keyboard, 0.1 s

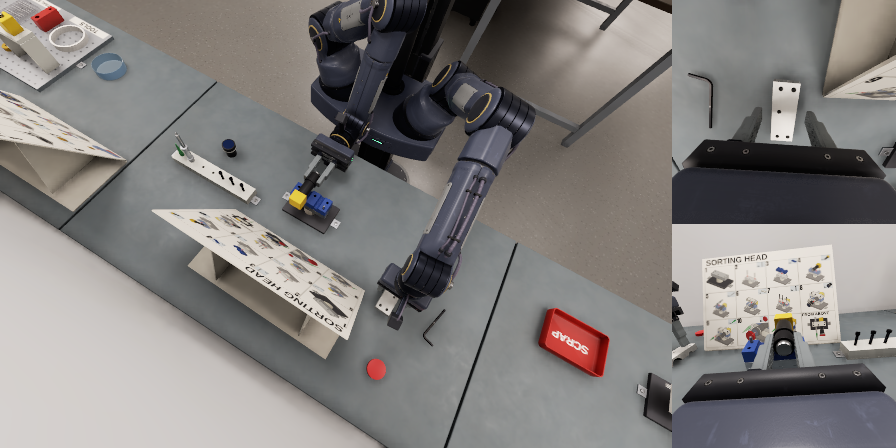R 2 694 420, -51 0 -86, -86 0 51, 27. L 209 749 131, 0 100 0, -83 0 56, 62. Base. Camera 1648, 8 92 39, 100 -9 0

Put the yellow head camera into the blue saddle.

R> f2 x27
